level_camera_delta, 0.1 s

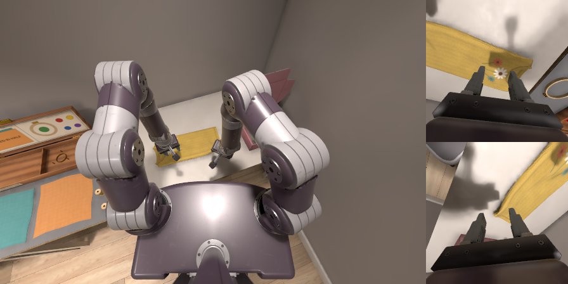R 31 760 348, -15 94 30, -89 -26 37, 51. L -205 761 357, -1 99 14, -90 5 -43, 52. Base. Head 0 62. Camera 1650, 0 88 47, 100 0 0

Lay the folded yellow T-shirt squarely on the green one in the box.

R484501499501492497501 L498501532499502500500 B500500500
